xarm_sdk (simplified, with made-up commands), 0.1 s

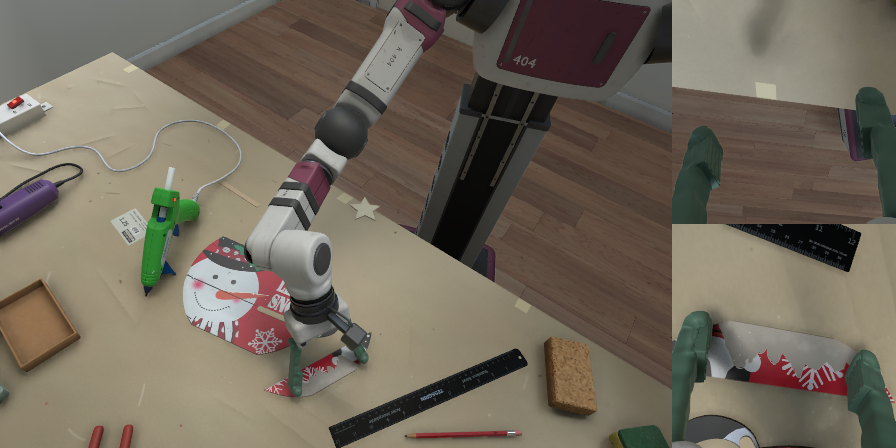R 594 -243 17, 34 30 -89, 66 -75 0, 100. L 530 383 103, 0 0 -100, 0 -100 0, 100. Camera 850 -210 710, -61 -11 -79, -25 97 6
right.set_servo_cartesian([594.4, -243.3, 17.2, 179.9, -27.1, 41.7])
right.set_gripper_position(850)
left.set_servo_cartesian([530.0, 383.1, 103.2, 179.9, -0.1, 0.0])
left.set_gripper_position(850)

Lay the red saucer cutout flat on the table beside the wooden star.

right.set_servo_cartesian([580.0, -230.5, 5.3, 180.3, -25.0, 47.5])
left.set_servo_cartesian([531.9, 383.0, 102.0, 180.0, 0.0, 0.0])
